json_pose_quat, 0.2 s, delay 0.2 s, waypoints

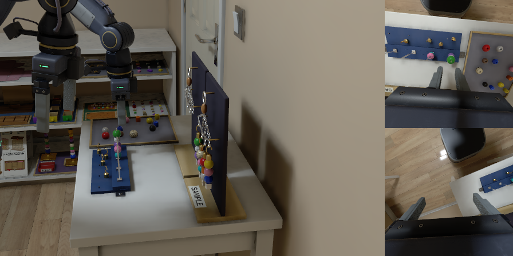R 377 -312 268, -11 2 -99, 30 95 -2, 110. L 501 60 108, 0 0 -100, 0 100 0, 28. Base. Camera 486 -1196 594, 15 91 -38, 99 -16 0
{"right": {"position": [0.377, -0.312, 0.268], "rotation": [0.058, -0.154, -0.986, 0.000], "gripper": 0.110}, "left": {"position": [0.501, 0.060, 0.108], "rotation": [0.001, 0.001, -1.000, 0.000], "gripper": 0.028}, "base": [0.000, 0.000, 0.000]}

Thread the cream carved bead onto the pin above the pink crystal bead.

{"right": {"rotation": [0.058, -0.154, -0.986, 0.001]}, "left": {"position": [0.527, 0.153, 0.084], "rotation": [-0.002, 0.003, -1.000, 0.002], "gripper": 0.037}, "base": [-0.001, 0.000, 0.000]}
